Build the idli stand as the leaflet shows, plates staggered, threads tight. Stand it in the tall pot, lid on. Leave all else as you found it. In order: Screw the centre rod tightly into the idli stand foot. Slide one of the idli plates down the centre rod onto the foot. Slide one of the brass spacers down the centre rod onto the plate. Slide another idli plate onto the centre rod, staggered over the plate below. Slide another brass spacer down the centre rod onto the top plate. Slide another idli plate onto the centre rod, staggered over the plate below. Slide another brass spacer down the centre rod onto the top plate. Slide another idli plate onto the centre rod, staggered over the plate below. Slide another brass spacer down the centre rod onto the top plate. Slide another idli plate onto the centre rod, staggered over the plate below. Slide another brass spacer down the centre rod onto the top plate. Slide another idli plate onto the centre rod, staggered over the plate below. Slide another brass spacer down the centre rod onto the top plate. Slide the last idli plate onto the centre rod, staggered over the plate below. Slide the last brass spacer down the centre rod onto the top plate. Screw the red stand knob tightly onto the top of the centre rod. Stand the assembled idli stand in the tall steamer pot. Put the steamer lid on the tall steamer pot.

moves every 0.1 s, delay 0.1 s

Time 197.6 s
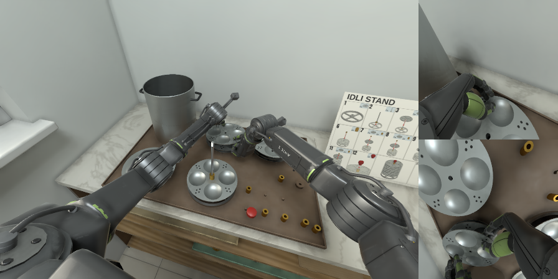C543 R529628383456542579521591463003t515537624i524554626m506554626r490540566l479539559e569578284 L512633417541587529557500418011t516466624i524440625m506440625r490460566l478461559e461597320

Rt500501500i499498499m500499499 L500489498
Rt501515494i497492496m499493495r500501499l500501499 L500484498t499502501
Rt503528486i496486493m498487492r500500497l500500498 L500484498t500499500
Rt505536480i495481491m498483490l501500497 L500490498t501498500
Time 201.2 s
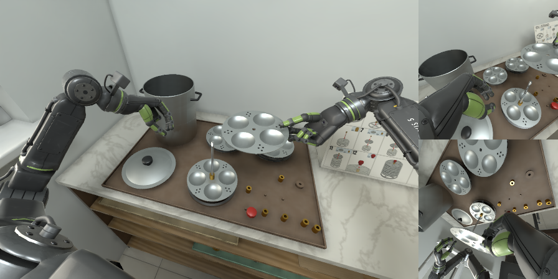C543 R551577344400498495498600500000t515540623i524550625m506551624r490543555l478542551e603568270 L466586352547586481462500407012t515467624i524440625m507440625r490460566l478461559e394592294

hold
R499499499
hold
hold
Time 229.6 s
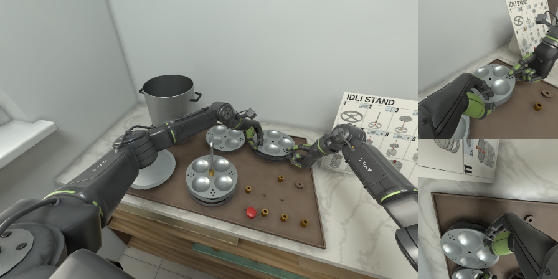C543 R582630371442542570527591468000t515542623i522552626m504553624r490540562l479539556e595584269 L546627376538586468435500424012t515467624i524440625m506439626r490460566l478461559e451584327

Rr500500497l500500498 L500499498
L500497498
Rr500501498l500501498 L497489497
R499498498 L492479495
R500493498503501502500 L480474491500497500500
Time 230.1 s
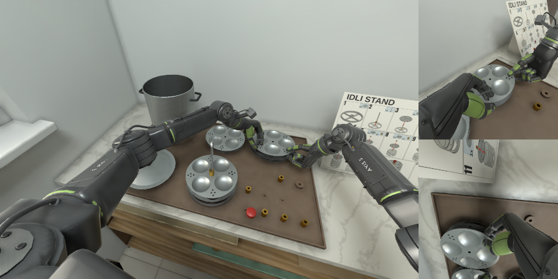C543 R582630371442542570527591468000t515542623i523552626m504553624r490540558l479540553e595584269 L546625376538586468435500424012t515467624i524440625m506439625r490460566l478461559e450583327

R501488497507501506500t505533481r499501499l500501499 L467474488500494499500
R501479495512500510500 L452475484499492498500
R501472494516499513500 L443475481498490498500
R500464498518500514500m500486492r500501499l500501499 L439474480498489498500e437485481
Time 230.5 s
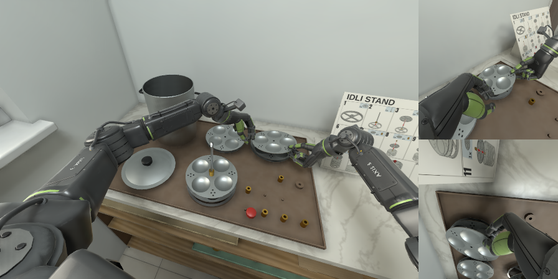C543 R582625371439530574519596477000t515542623i523552625m504552624r490541557l478541552e600587264 L532614372542586471442501419012t515467624i524440625m506439625r490460566l478461559e432580326

R496461501516500514500e502511489 L438474480498489498500
R489462497512497511500m499487494r500501499 L438474480498489498500
R481466490508494507500 L439476480498489498500
R475466481504491503500 L440475481498490498500
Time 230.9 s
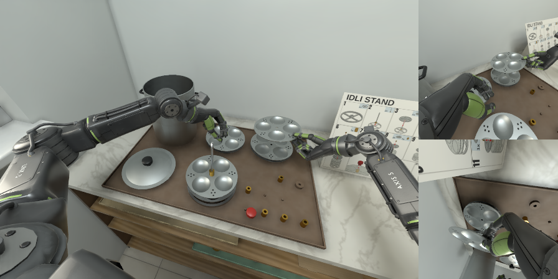C543 R580609370435500576500600500000t515540624i523551625m509552624r490542556l478542551e603592258 L506603364550584478457501410012t515467624i524440625m506439625r490460566l478461559e405573315

R470467474501488501500 L443477482498490498500
R468466471501487500500 L449478483498491498500
R468467470501488500500 L457481485498492498500
R469469472500488501500 L466485489499494499500
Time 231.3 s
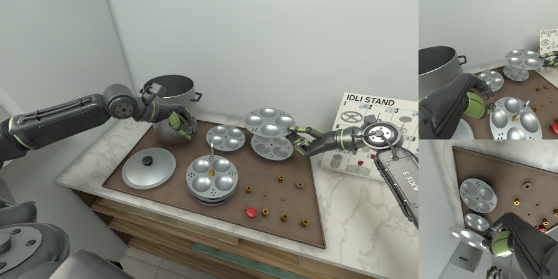C543 R567594361423496564498600503000t515540624i523551625m509552624r490542556l478542551e607591255 L481592356555582484472501404012t515467624i524440625m506439625r490460566l478461559e385560296

R471471474500488501500 L473488491499495499500
R474474477500490500500 L481491494499497499500
R476479480500492500500 L488494495500498500500
R478487483500494500500t505535480i496481491m496487493r500501500 L494496497
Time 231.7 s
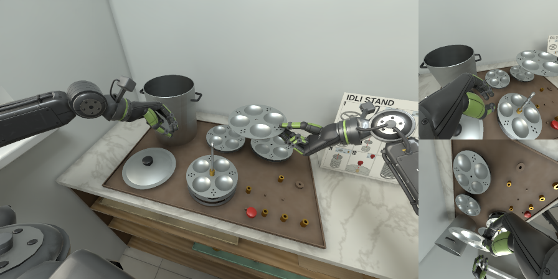C543 R553581349414496551497600502000t515540624i523551625m509552624r490542556l478542551e609588255 L469587353558581488479500402012t515467624i524440625m506439625r490460566l478461559e378551284

R480493486
R485496490
R490498493501499501500
hold
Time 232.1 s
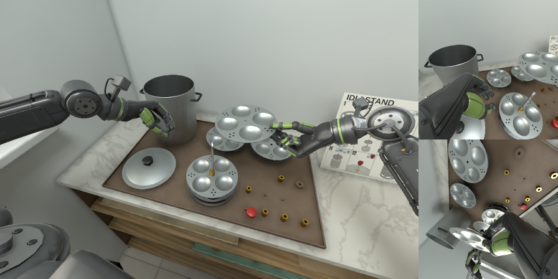C543 R544578343412497547498600502000t515540624i522551625m509552624r490543556l478542551e609588255 L467586353558581489480500402012t515467624i524440625m506439625r490460566l478461559e378550282

hold
R501499498
hold
hold
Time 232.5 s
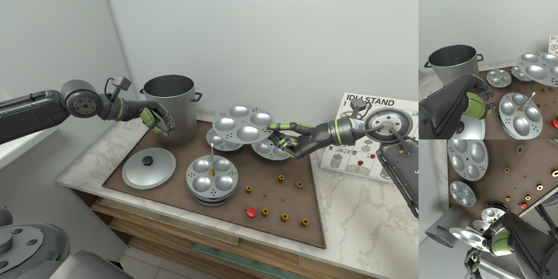C543 R543578342411496546497600502000t515540624i522551625m509552624r490543556l478542551e609588255 L467586353558581489480500402012t515467624i524440625m506439625r490460566l478461559e378550282

hold
hold
L501499498
R501499499
hold
R501499498
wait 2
R494499495m496486492
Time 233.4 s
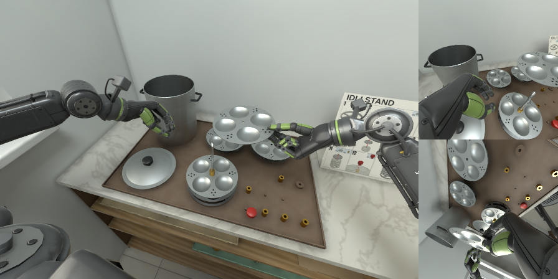C543 R543578342411496546497600502000t515540624i522551625m509552624r490543556l478542551e609588255 L467586352558581489480500402012t515467624i524440625m506439625r490460566l478461559e378550282

R486499491
R477499486
R471498483
R469499482
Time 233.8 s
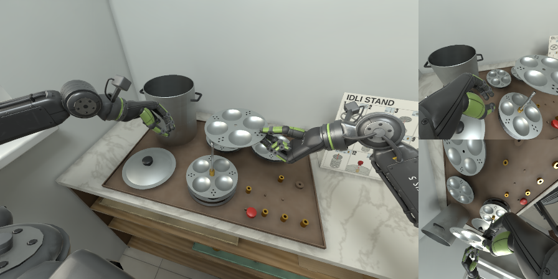C543 R535578338411496546497600502000t515541624i522551625m508552624r490543556l478542551e608589255 L467586352558581489480500402012t515467624i524440625m506439625r490460566l478461559e377550282

R470500483
R475502485e492508503
R481504488
R487504491
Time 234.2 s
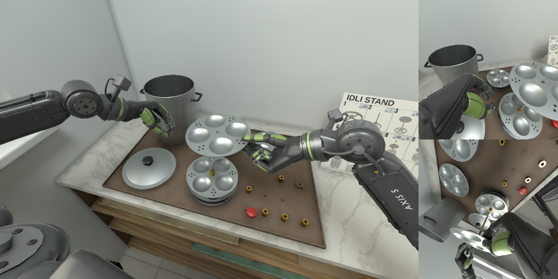C543 R523579332411496546497600502000t515541624i522551625m508552624r490543556l478542551e606592256 L467586352558581489480500402012t515467624i524440625m506439625r490460566l478461559e378550282

R492502494
R496501496
Rt506536479m497487493
hold
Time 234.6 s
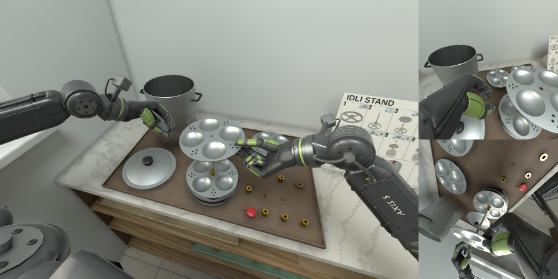C543 R520581330411496546497600502000t515541624i522551625m508552624r490543556l478542551e604593256 L467587352558581489480500402012t515467624i524440625m506439625r490460566l478461559e378550282

hold
R501502499500501500500i496482490m496485492
R500505498500502500500
R500509498500503501500i496483491m497486492
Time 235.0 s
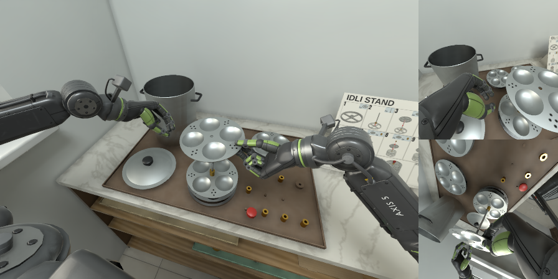C543 R520582330412496547497600502000t515540624i524551625m507552624r490543556l478542551e604594256 L467587352558581489480500402012t515467624i524440625m506439625r490460566l478461559e378550282

R500510498500504501500t507536479i495485492m498487493
R500509498m499488494
R500508498501502500500
R500506499i494486493
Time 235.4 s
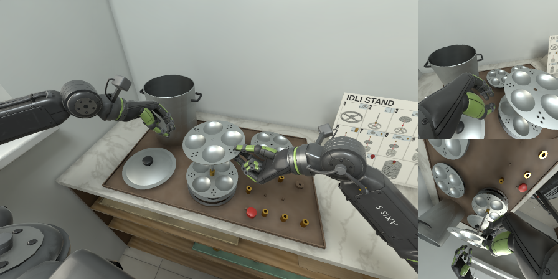C543 R520586330414496550497600502000t516540624i526551625m504552625r490543556l478542551e604596254 L467587352558581489480500402012t515467624i524440625m506439625r490460566l478461559e378550282

R500504499t505536479m503491496
R501503499i493486494m504493497
R501501500i493487494m502490495
R500500499t504534481i493483492m499485492
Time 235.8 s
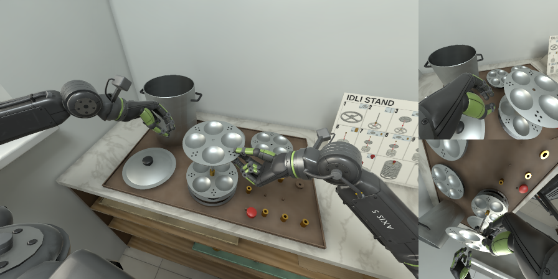C543 R520588331414496551497600503000t516543623i524553626m506554626r490543556l478542551e604598253 L467587353558581489480500402012t515467624i524440625m506439625r490460566l478461559e378550282

R499499498500500500500t504532481i494479489
R499499497i492483492m498483490
R500500496i492485493m495482489
R502500497i494482491m497483490
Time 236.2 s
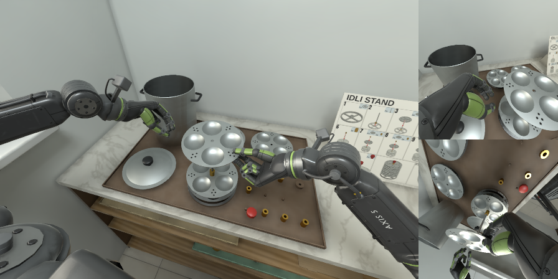C543 R519589330414496551497600502000t516542623i524552626m507553625r490543556l478542551e604598253 L467587352558581489480500402012t515467624i524440625m506439625r490460566l478461559e378550282

R503500499i494480490m499486492
R503500500i493482492
R501500500i494481491m502488494
R500502500m504490496
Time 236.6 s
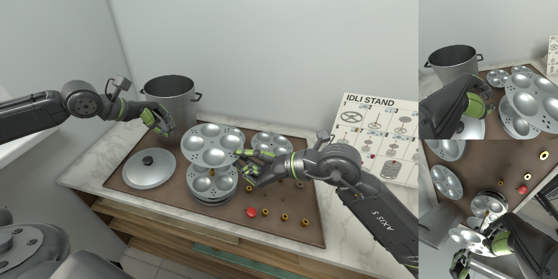C543 R520589330414496551497600502000t516542623i525552626m502553625r490543556l478542551e604598252 L467587353558581489480500402012t515467624i524440625m506439625r490460566l478461559e378550282

R499504498m502488494
Ri494481490m498484491
R500500498
hold
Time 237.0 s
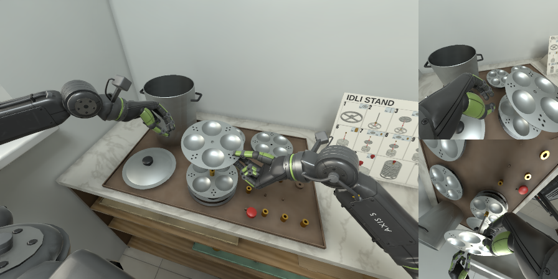C543 R519591330414496551497600502000t516542623i524552625m508554626r490543556l478542551e604599252 L467587353558581489480500402012t515467624i524440625m506439625r490460566l478461559e378550282

Rm496483489
hold
R501496499
R501492499m500485492
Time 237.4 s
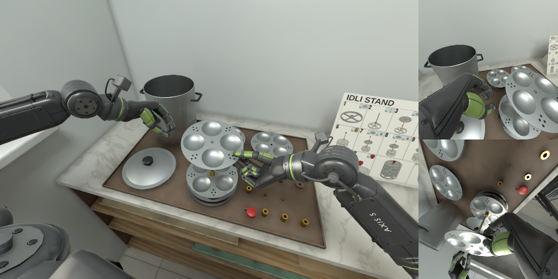C543 R519591330414496551497600502000t514542623i524551625m505554625r490543556l478542551e604599252 L467587353558581489480500402012t515467624i524440625m506439625r490460566l478461559e378550282

R500489498
R500489498t507533481m502488493
R501491499i494481490m504489494
R501492499
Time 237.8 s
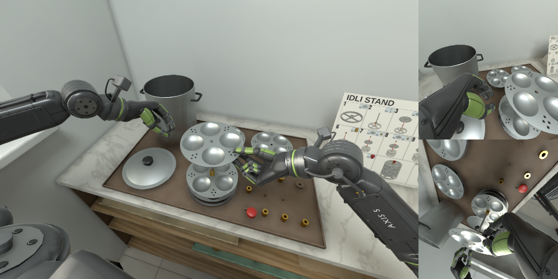C543 R520587330414496551497600502000t515542623i524552625m505553625r490543556l478542551e604597253 L467587352558581489480500402012t515467624i524440625m506439625r490460566l478461559e378550282

Ri494481491m499485492
Ri493483492m498483491
hold
Rt505533481i494481490m500486492
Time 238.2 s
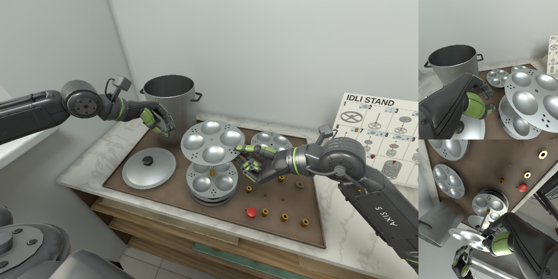C543 R520586330414496551497600502000t516541623i525551625m505553625r490543556l478542551e604596254 L467587352558581489480500402012t515467624i524440625m506439625r490460566l478461559e378550282

hold
R500500497498500501500
R499502496496501501500i495480490
R500504497496501500500
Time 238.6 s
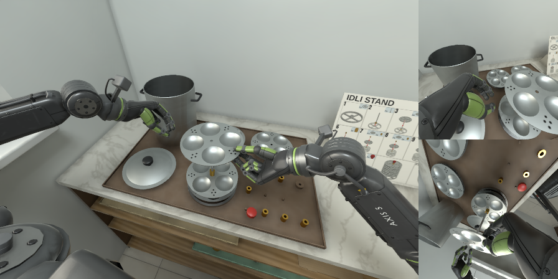C543 R519586330414497552496600500000t515542623i523552625m504553625r490543556l478542551e604596254 L467587352558581489480500402012t515467624i524440625m506439625r490460566l478461559e378550282

R500505498
hold
R501501500
R500500499
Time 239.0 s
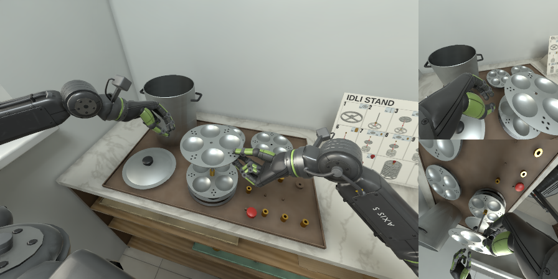C543 R519588330415499552497600497000t515542623i524552625m504553625r490543556l478542551e604597254 L467587352558581489480500402012t515467624i524440625m506439625r490460566l478461559e378550282

R499500498
R499500497t504533482
R500500496
R502500496
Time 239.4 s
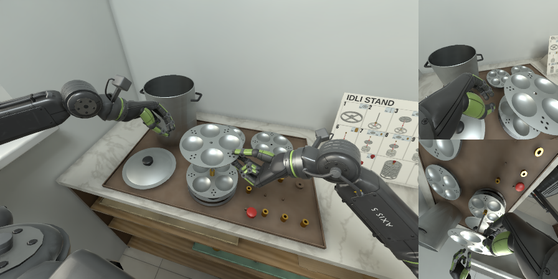C543 R519589330415498552497600497000t515542623i524552625m504553625r490543556l478542551e604597254 L467587352558581489480500402012t515467624i524440625m506439625r490460566l478461559e378550282

R504500498
R503500500
R501500501
R500502500
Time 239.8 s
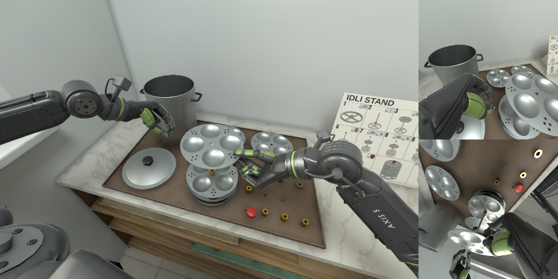C543 R520589330415498552497600497000t515542623i524552625m504553625r490543556l478542551e604597253 L467587353558581489480500402012t515467624i524440625m506439625r490460566l478461559e378550282

R499504498i494479489
hold
R500500498
hold
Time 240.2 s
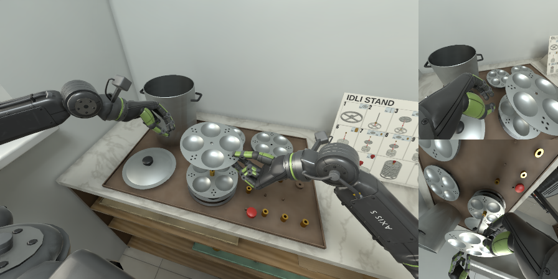C543 R519591330415498552497600497000t515542623i524551625m504553625r490543556l478542551e604598253 L467587353558581489480500402012t515467624i524440625m506439625r490460566l478461559e378550282

hold
R501496499
R501492499
R500490498
R500490498
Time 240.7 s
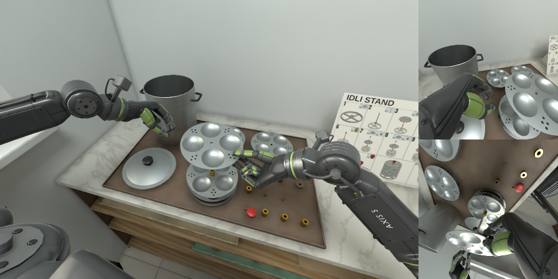C543 R519589330415499552497600497000t515541623i524551625m504553625r490543556l478542551e604597253 L467587353558581489480500402012t515467624i524440625m506439625r490460566l478461559e378550282

R501490499
R501491499
hold
hold
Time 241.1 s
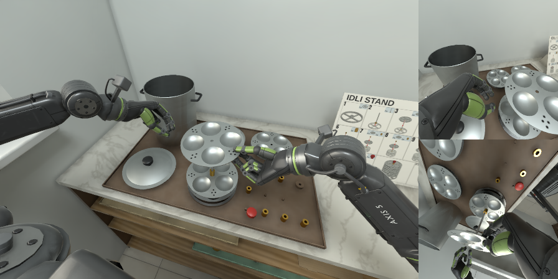C543 R519586330415499552497600497000t515541623i524551625m504553625r490543556l478542551e604596255 L467587352558581489480500402012t515467624i524440625m506439625r490460566l478461559e378550282

hold
R501500500
R502502501
R502504501
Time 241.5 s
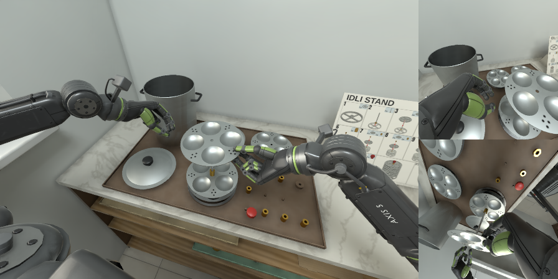C543 R519586330415499552497600497000t515541623i524551625m504553625r490543556l478542551e604595255 L467587352558581489480500402012t515467624i524440625m506439625r490460566l478461559e378550282

R502504500
R501502500
R501500500
R499499499
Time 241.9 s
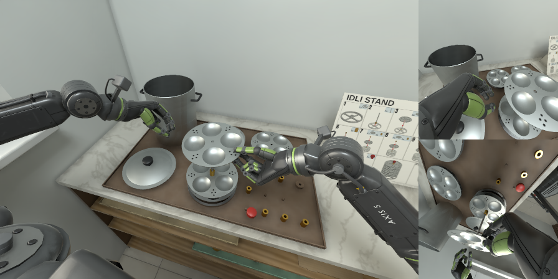C543 R520588331415499552497600497000t515541623i524551625m504553625r490543556l478542551e604596254 L467587352558581489480500402012t515467624i524440625m506439625r490460566l478461559e378550282

R498500498
R499500496
R501500495
R503499497
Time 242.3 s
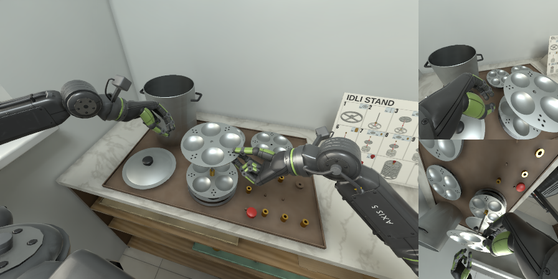C543 R519588330415499552497600497000t515541623i524551625m504553625r490543556l478542551e604597254 L467587352558581489480500402012t515467624i524440625m506439625r490460566l478461559e378550282

R504499499
R503500501
R501501501
R499502499
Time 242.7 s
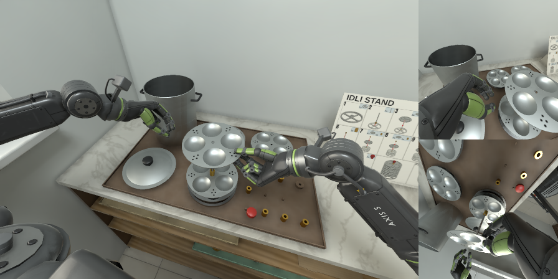C543 R520588330415499552497600497000t515541623i524551625m504553625r490543556l478542551e604597254 L467587353558581489480500402012t515467624i524440625m506439625r490460566l478461559e378550282

R499504498
hold
Rt504533482i493479488m501485491
hold
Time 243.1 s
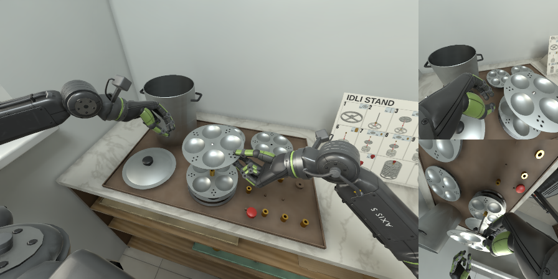C543 R520590331415499552497600497000t515541623i524551625m504553625r490543556l478542551e604597253 L467587352558581489480500402012t515467624i524440625m506439625r490460566l478461559e378550282

hold
R500508498499500499500
R500518498499500498500
R500530498498500497500
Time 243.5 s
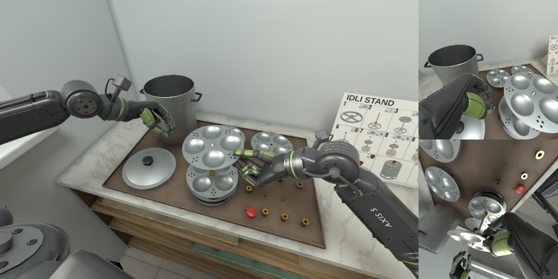C543 R520592330415500552497600497000t514541623i524550625m503553625r490543556l478542551e604598253 L467587352558581489480500402012t515467624i524440625m506439625r490460566l478461559e378550282

R501538499497500495500
R500542498495500492500
R500539498494500489500
R500531499492500487500
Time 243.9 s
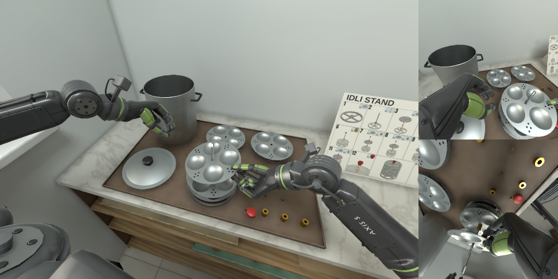C543 R520608331415510552506599491000t514541623i524550625m503553625r490543556l478542551e602601251 L467587353558581489480500402012t515467624i524440625m506439625r490460566l478461559e378550282

R500521499492500487500
R501512498494500489500
R501507498496500492500t504526488i495484492m502487493
R500503499497500496500t501509497i498494498m501496498
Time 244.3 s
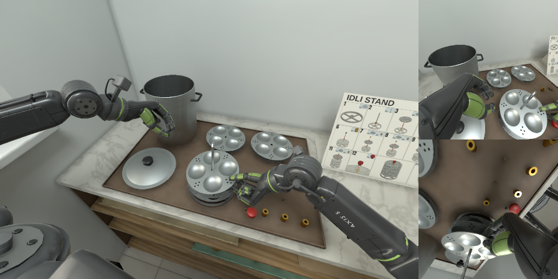C543 R520620330419530550524595481000t513541623i524550625m503553625r490543556l478542551e600599256 L467587352558581489480500402012t515467624i524440625m506439625r490460566l478461559e378550282

Rt500499500i500501500m501501500
Rt500496500i500502499m500503500
Rt500495500i500504499m499504499
R500499499t501493500i500510500m501508499r500498503l501498502
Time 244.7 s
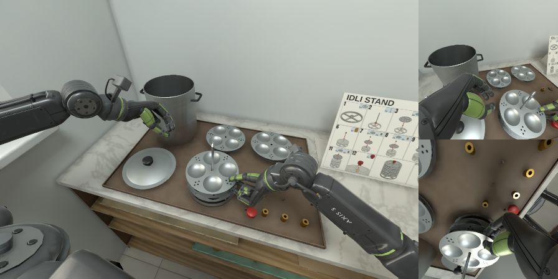C543 R520621330420534549527594478000t513539624i524553625m502555626r490543556l478542551e599599258 L467587352558581489480500402012t515467624i524440625m506439625r490460566l478461559e378550282

Ri500508500m503507500r500499503l500499503
Rt501497501m503506501r500498507l501498505
Rm504504501r500500504l500499503
Ri500500501r500500502l501498503
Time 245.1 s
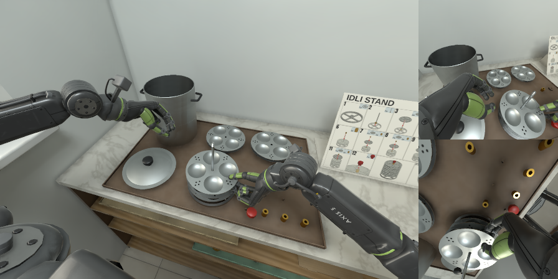C543 R520621330420534549527594478015t514532624i524561625m504562625r490541560l478540554e599599258 L467587352558581489480500402012t515467624i524440625m506439625r490460566l478461559e378550282

Rm503502500r500500502l501499503
Rm502501500
Rm501500500r500500502
Rr500500502l500500501
